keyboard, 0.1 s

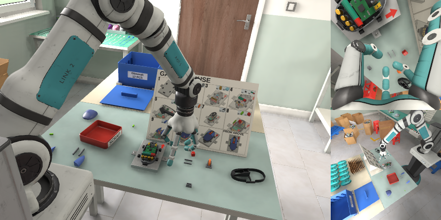R 96 587 751, 0 100 0, 100 0 -8, 34, tips 0 -25 133, 112 -37 129, 14 21 132, -15 20 132, -109 -35 133. Base. Camera 659, 3 50 87, 100 -7 0

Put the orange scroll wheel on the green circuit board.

> d9 s3 e9
